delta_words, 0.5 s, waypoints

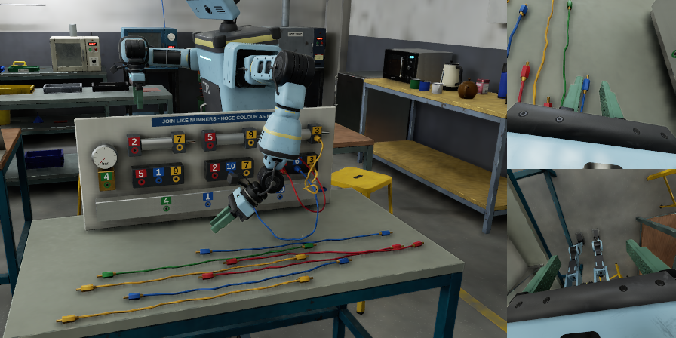R -446 345 1918, 0 100 0, -34 0 94, 110. L -101 584 1301, -75 65 -12, -16 0 99, 29. Base. Camera 671, 0 30 95, 100 -1 0

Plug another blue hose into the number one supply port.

L left 20 down 67 near 5 ccw 1 B500500500
